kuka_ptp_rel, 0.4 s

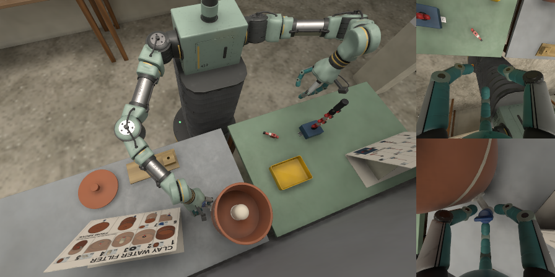R joints 81 35 -91 64 -103 72 -72, 660 -218 94, 21 31 -93, -16 -92 -35, 37, tips 0 -26 147, 23 13 147, -23 13 147. L joints 111 64 -79 111 -105 130 -40, 385 292 374, -4 -25 -97, 66 -74 16, 52, tips 0 34 147, 29 -17 147, -29 -17 146. Torso joints 327. Base. Camera 721 -236 1008, -36 14 -92, 30 95 3

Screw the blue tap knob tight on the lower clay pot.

R: PTP_REL {A1 -0.01, A2 -0.03, A3 0.00, A4 -0.07, A5 0.01, A6 0.01, A7 -0.04}
R: GRIP(24.2)
R: SET_thumb({thumb_x 0.0, thumb_y 7.1, thumb_z 0.0})
R: SET_index({index_x -6.7, index_y -3.9, index_z 0.1})
R: SET_middle({middle_x 6.1, middle_y -3.6, middle_z 0.0})
